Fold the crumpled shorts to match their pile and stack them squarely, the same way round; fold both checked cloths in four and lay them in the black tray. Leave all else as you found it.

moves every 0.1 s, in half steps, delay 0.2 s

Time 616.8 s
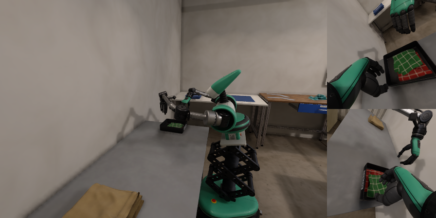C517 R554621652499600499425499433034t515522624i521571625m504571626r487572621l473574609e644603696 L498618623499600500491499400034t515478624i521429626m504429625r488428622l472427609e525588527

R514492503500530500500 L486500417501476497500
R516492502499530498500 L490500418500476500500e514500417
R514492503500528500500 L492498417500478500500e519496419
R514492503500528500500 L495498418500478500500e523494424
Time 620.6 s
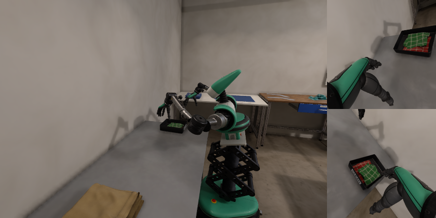C517 R566609655501600500400501495096t515488623i521605624m504607625r487607622l472604602e656597695 L497608566500600500553500415096t515512623i521396625m504394626r487393622l472395602e543589474

hold
hold
hold
hold
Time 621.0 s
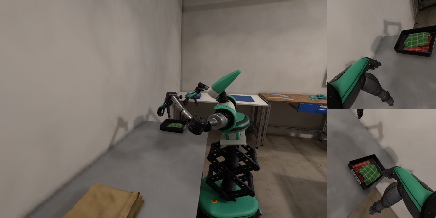C517 R566608655500600500400501496096t515488623i521605624m504607625r487607622l472604602e656597695 L498608565500600500554500416096t515512623i521396625m504394626r487393622l472395602e543589473

hold
hold
hold
hold
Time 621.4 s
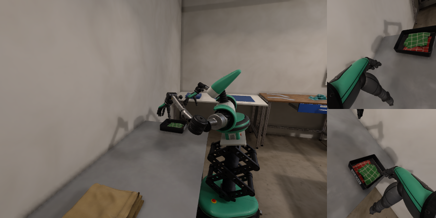C517 R566608655501600500400501496096t515488623i521605624m504607625r487607622l472604602e656597695 L498608565500600500554500416096t515512623i521396625m504394626r487393622l472395602e543589473

hold
hold
hold
hold
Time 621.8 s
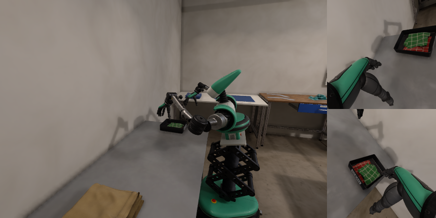C517 R566608655501600500400501496096t515488623i521605624m504607625r487607622l472604602e656597695 L498608565500600500554500416096t515512623i521396625m504394626r487393622l472395602e543589473

done
